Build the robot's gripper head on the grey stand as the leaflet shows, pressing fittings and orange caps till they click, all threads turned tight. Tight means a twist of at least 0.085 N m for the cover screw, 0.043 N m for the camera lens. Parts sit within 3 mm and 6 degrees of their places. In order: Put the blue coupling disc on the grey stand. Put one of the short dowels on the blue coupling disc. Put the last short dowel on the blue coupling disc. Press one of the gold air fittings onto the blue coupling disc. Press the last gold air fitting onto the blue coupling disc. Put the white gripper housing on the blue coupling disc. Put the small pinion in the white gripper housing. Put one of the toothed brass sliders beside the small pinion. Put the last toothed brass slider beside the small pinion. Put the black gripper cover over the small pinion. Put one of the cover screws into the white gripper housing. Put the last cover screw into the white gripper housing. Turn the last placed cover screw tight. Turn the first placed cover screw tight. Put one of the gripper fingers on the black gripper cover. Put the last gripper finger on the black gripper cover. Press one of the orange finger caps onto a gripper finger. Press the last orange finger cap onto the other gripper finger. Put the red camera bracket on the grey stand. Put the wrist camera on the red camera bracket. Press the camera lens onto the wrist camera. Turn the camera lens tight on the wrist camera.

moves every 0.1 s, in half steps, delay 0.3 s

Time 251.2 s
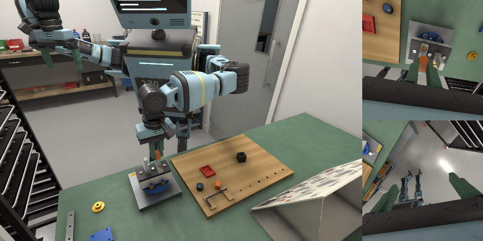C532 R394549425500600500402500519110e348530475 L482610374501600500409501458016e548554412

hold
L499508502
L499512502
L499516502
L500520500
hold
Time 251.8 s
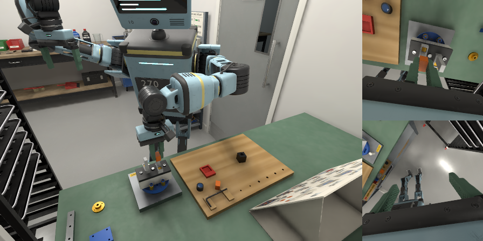C532 R395549425500600500402500519110e348530475 L482611374501600500409501458016e548554412

L499518502
L499512502
L499506502
L499496502
L499490502
L500488500
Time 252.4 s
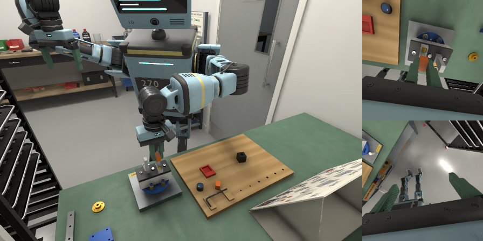C532 R395549425500600500402500519110e348531475 L482612373501600500409501458016e548555412

hold
hold
hold
L500508500
L500514500
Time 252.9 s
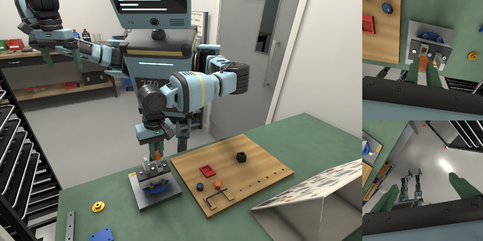C532 R394548425500600500402500519110e348530475 L482610374501600500409501458016e548554412

hold
L500504500500500500510
L500504500500500500507
hold
hold
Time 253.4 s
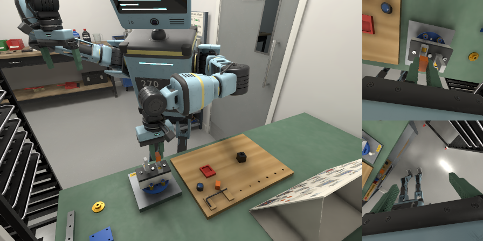C532 R395548425500600500402500519110e348530475 L482612374501600500409501458016e548555412

L500494500
L500476500
L503458500
L527458499500508500500
L555472495500516500500
